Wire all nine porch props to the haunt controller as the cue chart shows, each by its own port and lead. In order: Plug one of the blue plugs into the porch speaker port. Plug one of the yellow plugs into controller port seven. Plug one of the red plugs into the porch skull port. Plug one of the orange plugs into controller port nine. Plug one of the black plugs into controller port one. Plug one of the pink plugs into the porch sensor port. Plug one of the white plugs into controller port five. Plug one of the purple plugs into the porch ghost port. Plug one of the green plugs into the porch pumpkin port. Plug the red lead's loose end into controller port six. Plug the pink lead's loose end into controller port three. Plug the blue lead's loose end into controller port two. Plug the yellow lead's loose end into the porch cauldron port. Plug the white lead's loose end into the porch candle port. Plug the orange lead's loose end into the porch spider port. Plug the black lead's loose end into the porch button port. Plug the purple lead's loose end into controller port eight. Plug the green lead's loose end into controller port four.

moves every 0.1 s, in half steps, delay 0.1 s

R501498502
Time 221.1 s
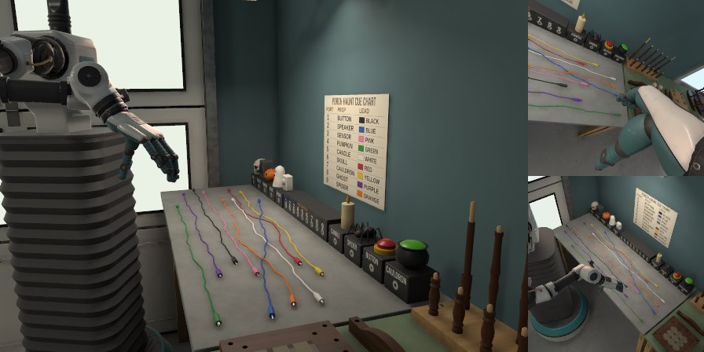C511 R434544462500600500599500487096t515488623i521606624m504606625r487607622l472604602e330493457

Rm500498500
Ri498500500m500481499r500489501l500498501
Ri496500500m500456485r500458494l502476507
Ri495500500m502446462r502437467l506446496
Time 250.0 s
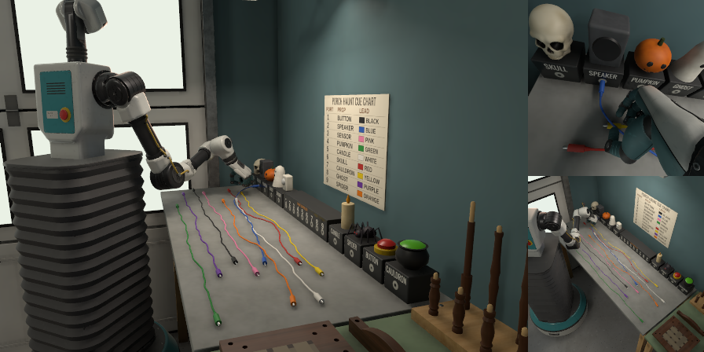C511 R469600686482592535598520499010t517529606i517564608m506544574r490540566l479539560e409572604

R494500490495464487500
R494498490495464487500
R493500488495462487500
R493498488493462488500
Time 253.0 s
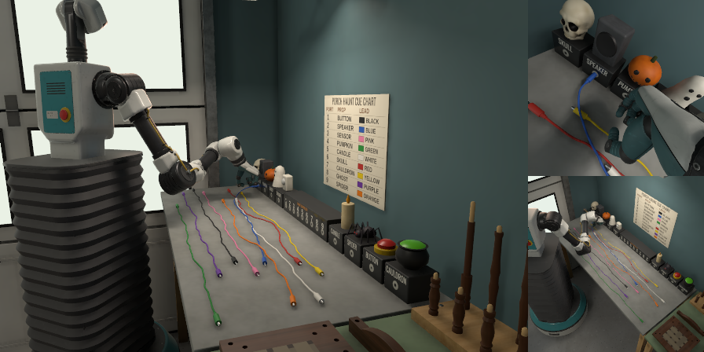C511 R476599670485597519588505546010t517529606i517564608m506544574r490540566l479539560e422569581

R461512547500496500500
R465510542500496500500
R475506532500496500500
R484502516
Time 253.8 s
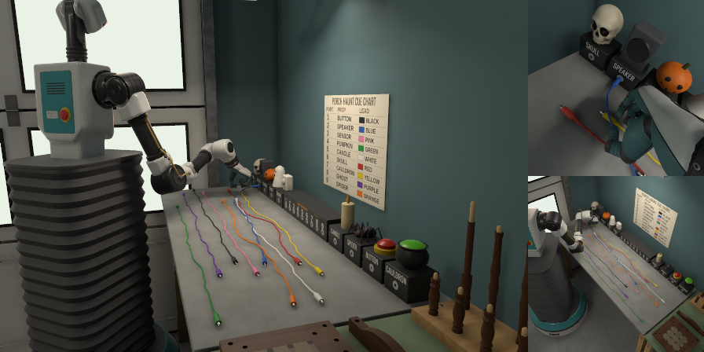C511 R468602681483597518587505550010t517529606i517564608m506544574r490540566l479539560e412573593

R518476510
R528466516
R531464516
R525468515
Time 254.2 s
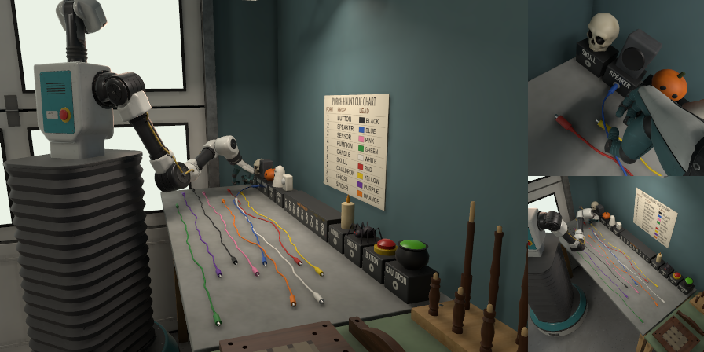C511 R472598683483597518587505550010t517529606i517564608m506544574r490540566l479539560e415571595

R519474512
R509484507
hold
hold
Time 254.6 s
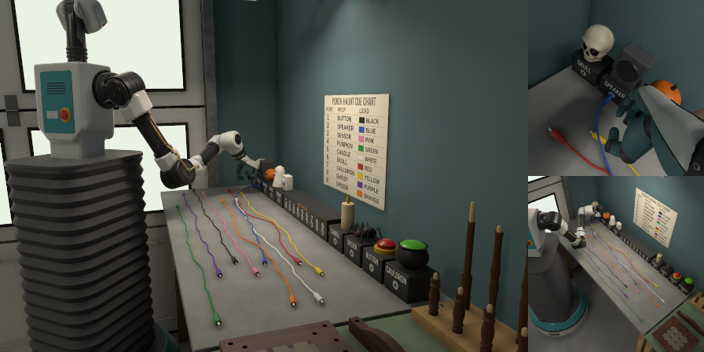C511 R475594685483597518587505550010t517529606i517564608m506544574r490540566l479539560e419569599

R489514497500496500500i500501500
R482532497500494500500
R474548495500492500500
R472548496502490499500
R479542496
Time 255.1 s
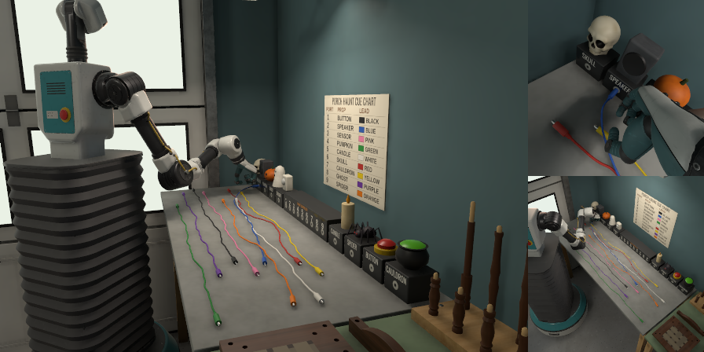C511 R473600684483597518585506553010t517529606i518565608m506544574r490540566l479539560e417570597

R486536497500496500500
R495528499
R497524499
R499518498
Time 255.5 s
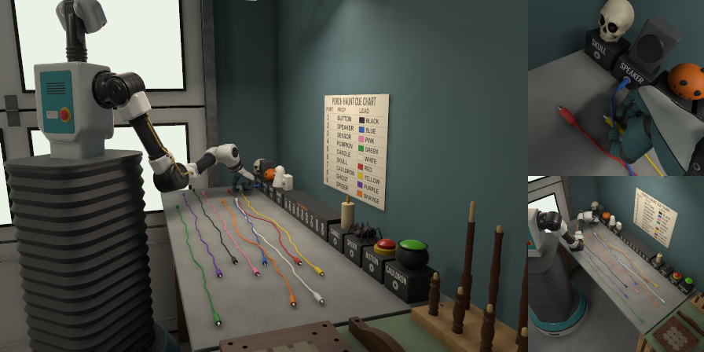C511 R470607684482597517583505556010t517529606i518565608m506544574r490540566l479539560e414572596

R499514498
hold
Rt500499501
R496504498
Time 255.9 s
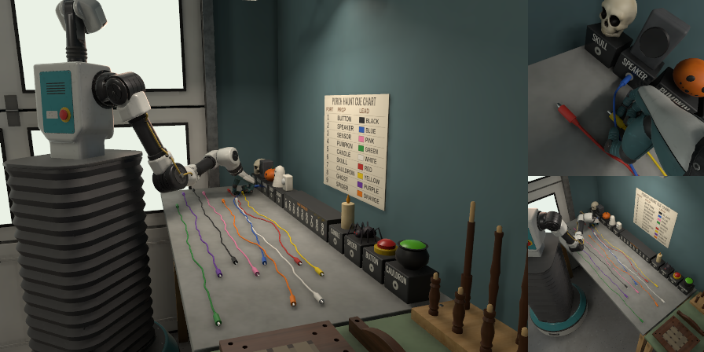C511 R470610684482597518583505556010t518529606i518565607m506544574r490540566l479539560e413572596

hold
hold
hold
Rt500505500i500496501
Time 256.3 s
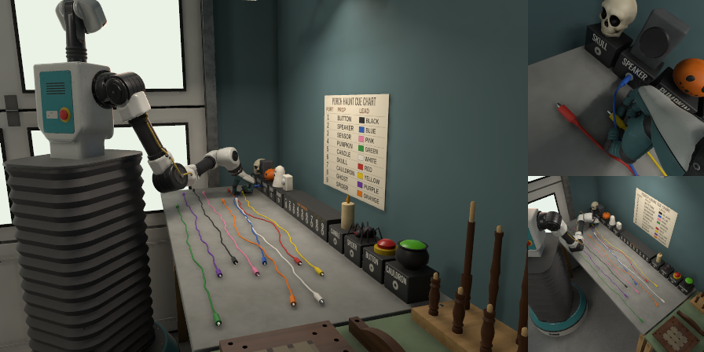C511 R470610684483597518583505556010t518529607i518565607m506544574r490540566l479539560e413572596

hold
Ri500496501
Ri500501500
Rt500502499i500502500
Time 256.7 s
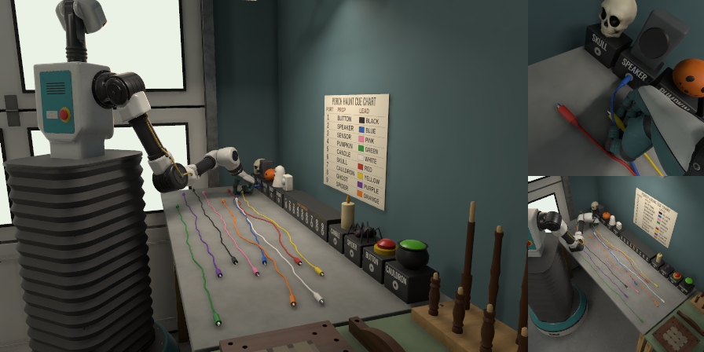C511 R471610684483597518583504556006t518532607i518563608m506544574r490540566l479539560e413572596

Rt500499499i500499500
Rt500502498i500495499m500500499r500500499l500500499
Rt500507496i501491497m500500497r500500497l501500497
Rt501510495i502489495m500500497
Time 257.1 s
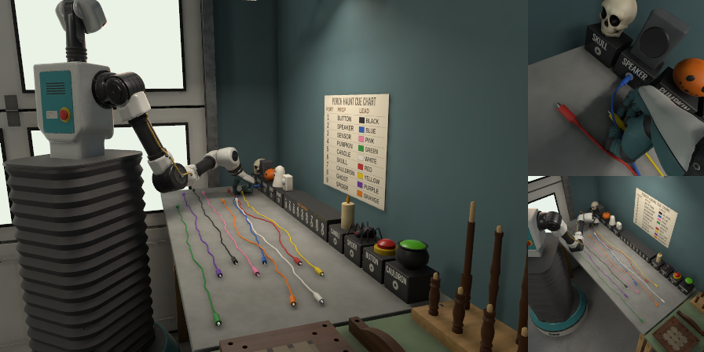C511 R471611684483597518583505556006t518532606i518563607m506544574r490540566l479539559e413572596

Rt501509496i502490496m500500497r500500497l501501497
Rt501508497m500500497r500500497
Rm500500497r500500497l500500498
R497496499t501508498i501491497m500500497r500500497l500500498
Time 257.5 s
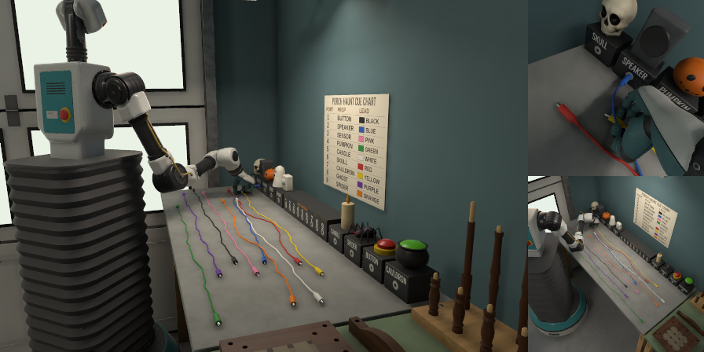C511 R471611684483597517583505556000t517536604i519559606m507544570r490540562l479540556e413572596

R497488499m500500497r500500497l500500498
R497480499t502508497i502490496m500500497l500501498
R497470499i502491496m500500497r500501498l500501498
R497462499t501504499i501494497m500500497l500501498
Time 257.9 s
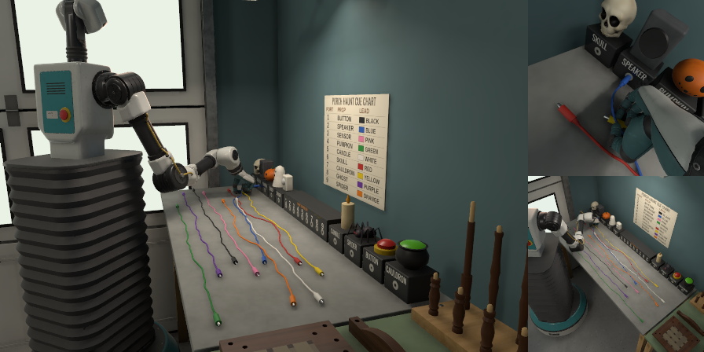C511 R470609684482597517583505556000t517537604i519559608m507544566r490540559l479540553e413572596

R498452501t501503499i500495497m500501498r499501498
R497452499i500494497r499501499l500501499
R497456499
R497470499r500502499
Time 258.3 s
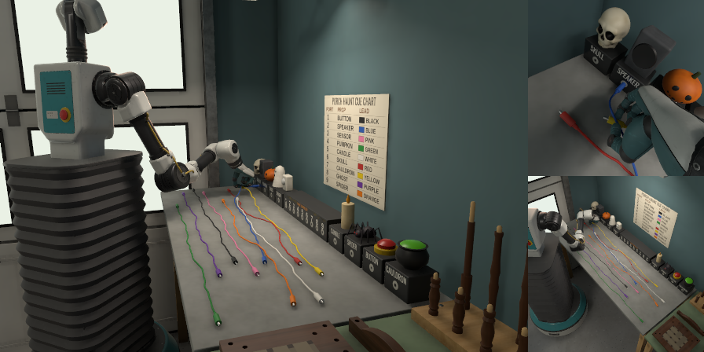C511 R470602684482597517583505555000t517536605i518559608m507544563r490541556l478541551e415571596

hold
R497492499t500504499
hold
hold
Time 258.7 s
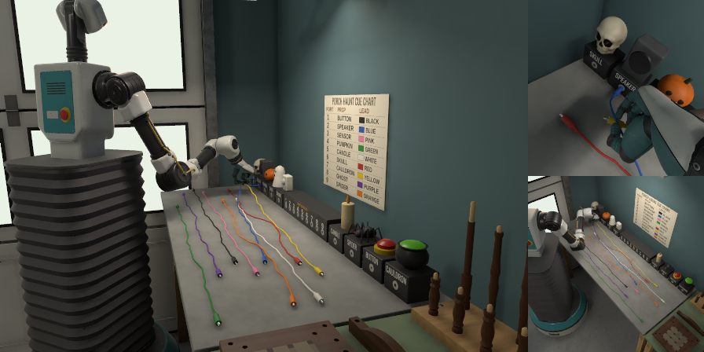C511 R470599684482597517583506556000t518537605i518559609m507545563r490543556l478542551e416571596

hold
R500494484499510503500
R501494467499520505500
R501494451496528509500t500504499i501493496
R501494443496532509500t500505498i502491494
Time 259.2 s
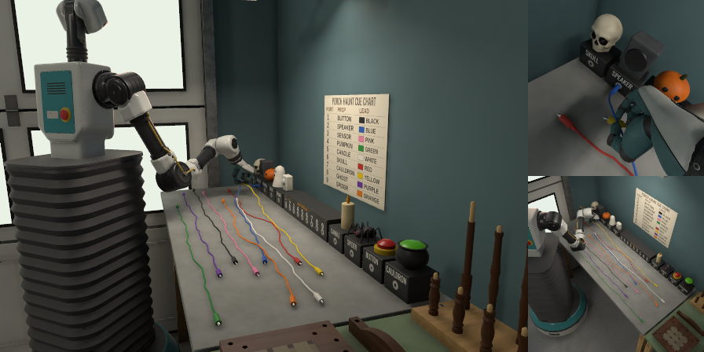C511 R471598682481597518586507551000t518538605i518560610m507545563r490543556l478542551e416571594

R501494443496534509500t500504498i501493496
R502496445495534510500
R501496448496536512500
R503496447496534512500
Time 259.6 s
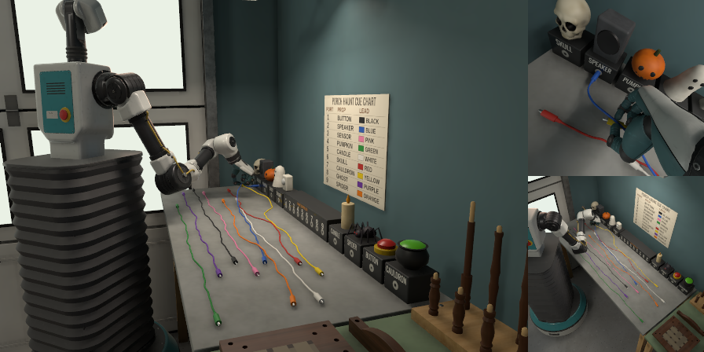C511 R471598671479596520594514530001t518536606i518558608m507545563r490543556l478542551e418571587

R502496445495534510500
R502494445495532510500
R500496453496528509500
R500496465497522507500
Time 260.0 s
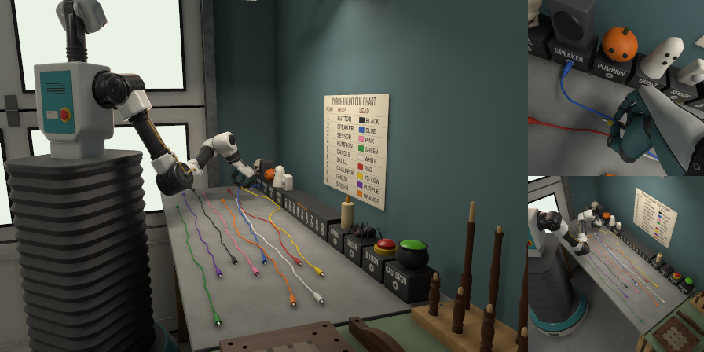C511 R472598661477595522597522507001t517536606i518558608m507545563r490543556l478542551e421570580

R500496481498514504500
R499496494
hold
hold
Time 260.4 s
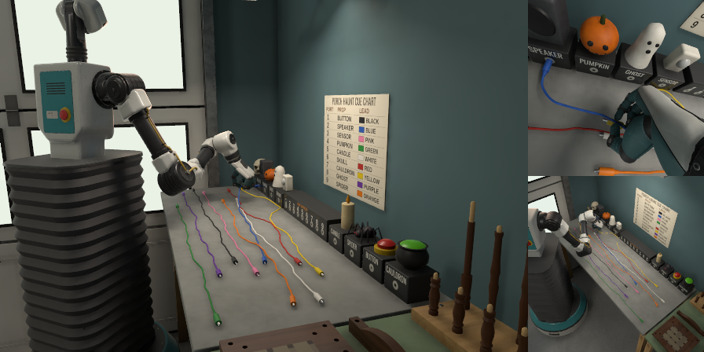C511 R472597656476594523597525497001t517536606i518558608m507545563r490543556l478542551e423568576

hold
hold
B496496494
B490490483
B483483470
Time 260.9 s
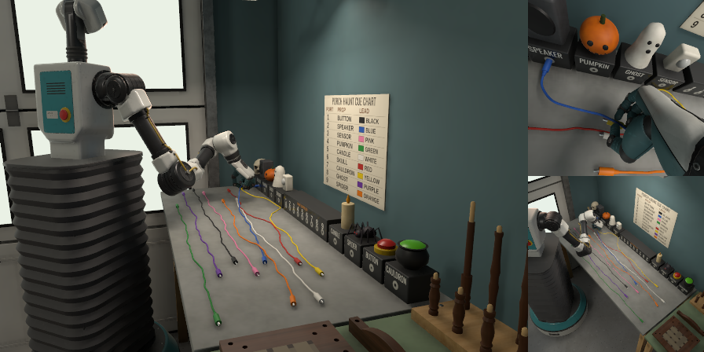C511 R473598655476594523597525496001t517536606i518558608m507545563r490543556l478542551e423568576

B477477460
B472472453
B470471450
B471471449
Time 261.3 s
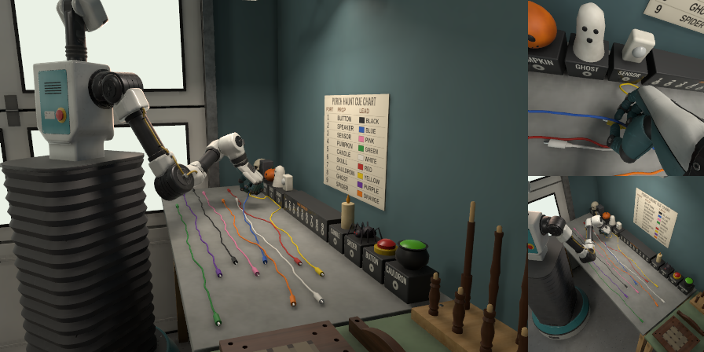C511 R483598629479594526596525486001t517535606i518558608m507545563r490543556l478542551e425568554

B473474453
B478478461
B483484471
B490490483
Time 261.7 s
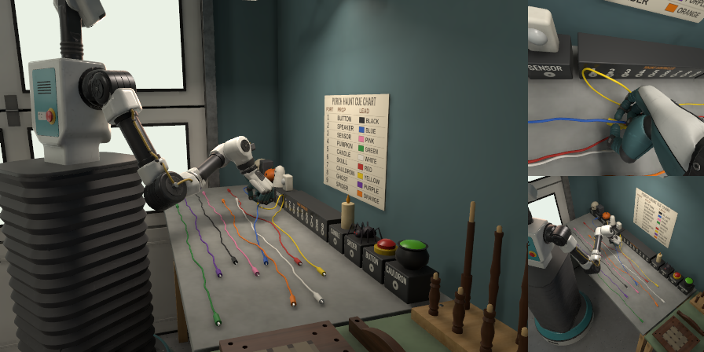C511 R492597594482594529593526473001t517535606i518558608m507545563r490543556l478542551e424568529

hold
hold
hold
hold
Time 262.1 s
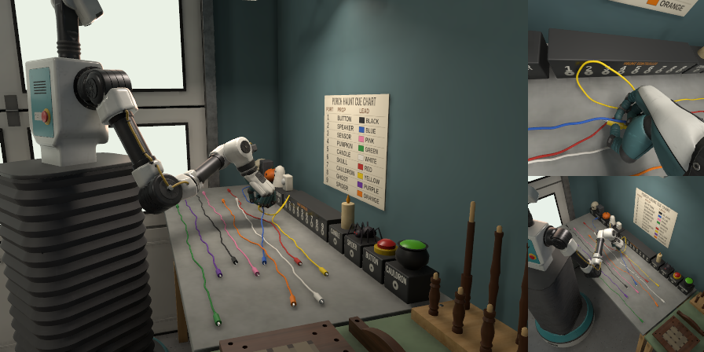C511 R493597586483594529592525470001t517535606i518558608m507545563r490543556l478542551e423569524

hold
hold
hold
hold
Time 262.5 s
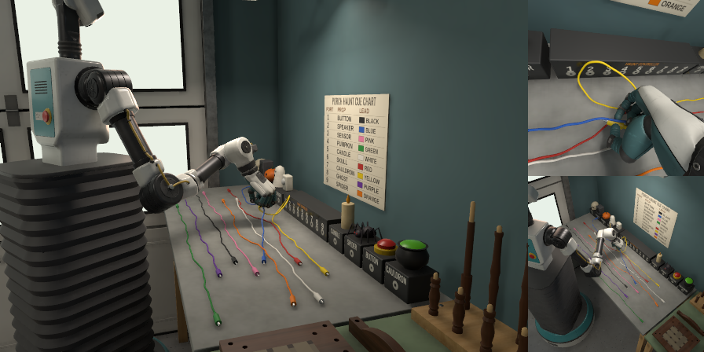C511 R493598587483594529592525470001t517535606i518558608m507545563r490543556l478542551e424568523

hold
hold
R506498483499512498500
R515500463498526497500
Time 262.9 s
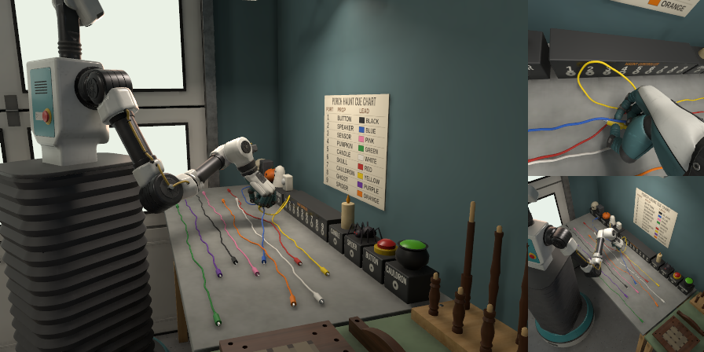C511 R493597587483594529592525470001t517535606i518558608m507545563r490543556l478542551e424568523

R522502447498536497500
R523504444498540497500
R523502442498542497500
R523502442497542495500
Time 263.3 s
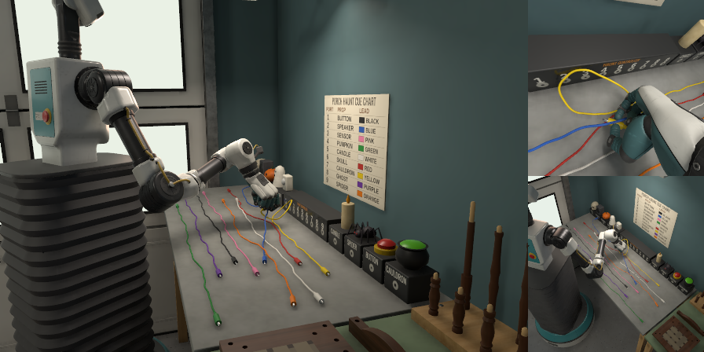C511 R497598578491595530584523452001t517535606i518558608m507545563r490543556l478542551e425566518

R524502443495542496500
R524504443495542496500
R523504444498542497500
R523502444498542497500
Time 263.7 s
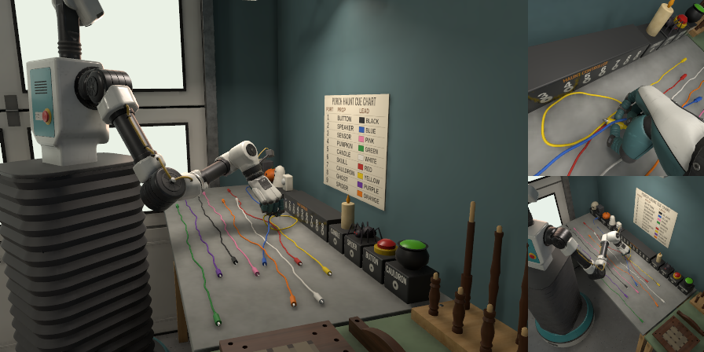C511 R503600567502596529568520429001t517535606i518558608m507545563r490543556l478542551e428563513

R523502444498542497500
R525502445495542496500
R528508446495540496500
R531512451495538496500
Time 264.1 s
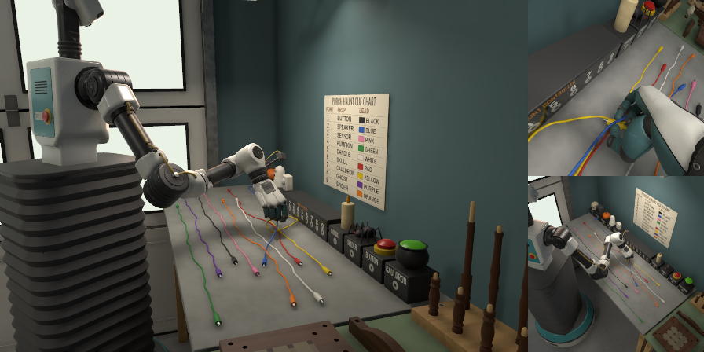C511 R508601556513596526546518413001t517535607i518557608m507545563r490543556l478542551e431560510

R532520467499526498500t501508496i501495497
R528522485499514498500t501510495i501494497
R519514496t502512494i502493496
R506504499t502513494i502492496
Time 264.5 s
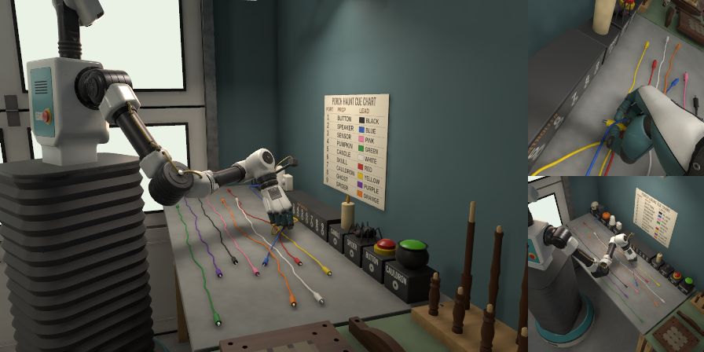C511 R515605549519596522529516406002t517534607i519556607m507545563r490543556l478542551e434559514

R499498498500500500500t502513493i501492496
Rt501511494
R497496499t501512494
Ri501493497
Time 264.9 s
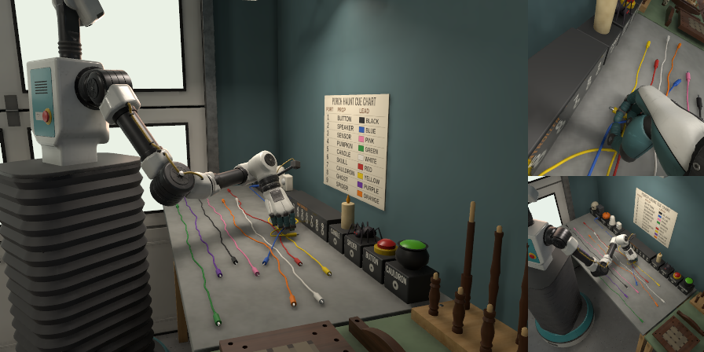C511 R516606549519596521528515405000t518538606i519552605m507545563r490543556l478542551e434560515

hold
R488496500t502513493i502492496
R471494499
R454494497
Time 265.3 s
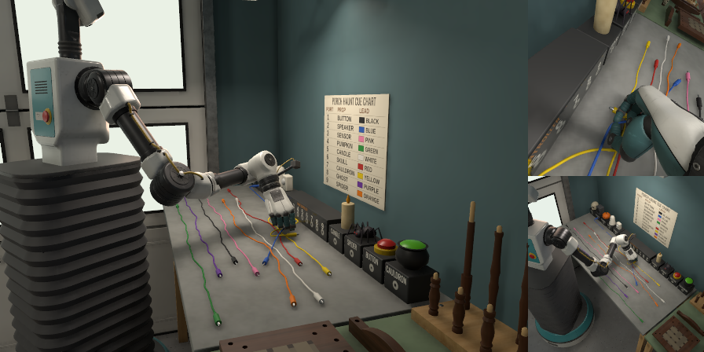C511 R515606549519596521528515405000t518538606i519552606m507545563r490543556l478542551e434560515

R446494495
R446496495t501512493
R451500497
R458504500i501492496
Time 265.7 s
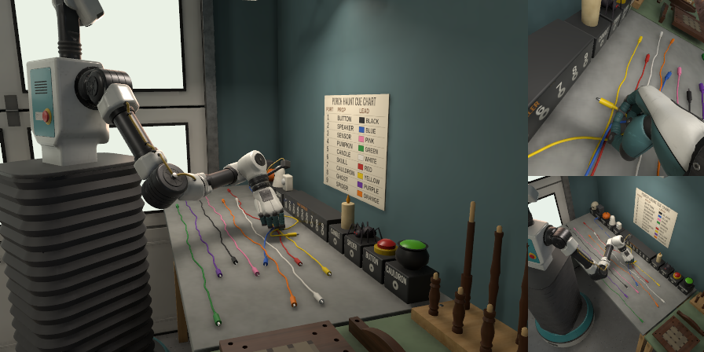C511 R506605548519596521528515405000t518540606i520551606m507545563r490543556l478542551e429560509

R462508499
R468510498t501510494i501494497
R471512499t501507497i499497499
R478508499t500506497i498498499
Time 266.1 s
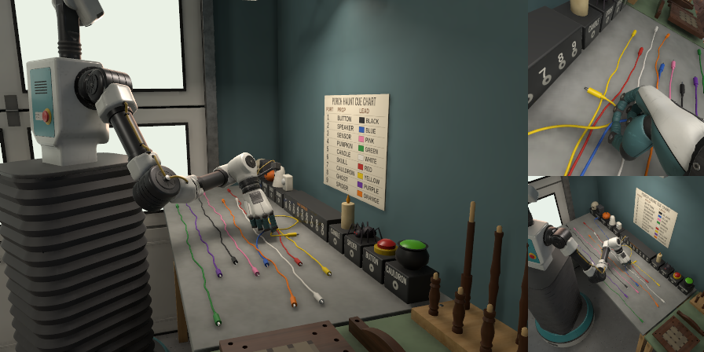C511 R500607548519596521528515405000t518540606i522550606m507545563r490543556l478542551e425561505

hold
R496498500
Rt502506497
hold
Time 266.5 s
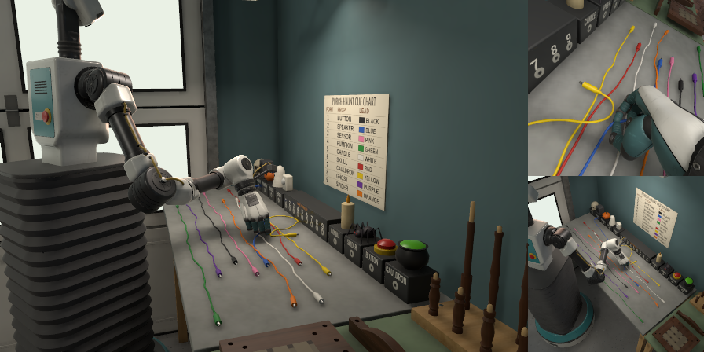C511 R497609548519596521529515405000t516540606i519551607m507545563r490543556l478542551e423562504

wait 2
Rt502504498i500498499m500500501r500500501l500500501
Rt501496500i499506501m500498503r500499504
Rt501487500i498515501m500499506r500498508l501498504
Rt502485500i498517501m500500509r500499505l501497507
Rt501487500i498513500
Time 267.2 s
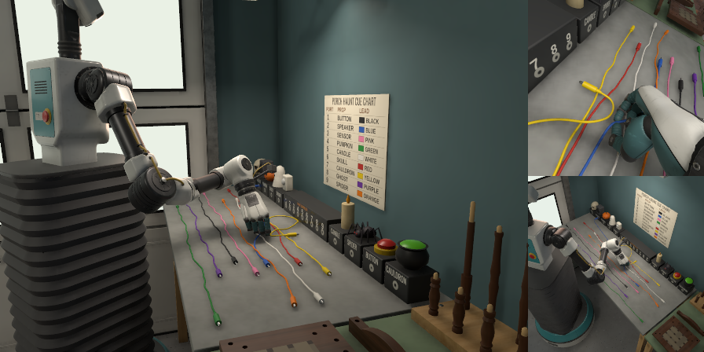C511 R497609548519596521529515405000t516538606i519555607m507543565r490542559l478542552e423562504

Rt500494500i499505500m500500505r500500502
Rt500499500i500501500l500500502
Rr500500502
hold
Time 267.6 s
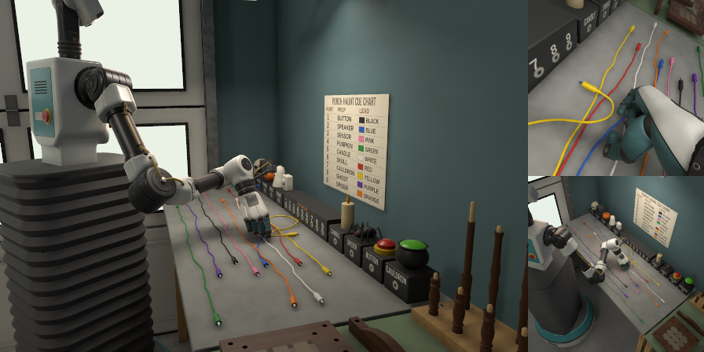C511 R497609547519596521529515405018t517524606i517570608m507543574r490541564l479539559e423562504

R498494501r500499501
R498488501r500499501
R498480501
R499474503
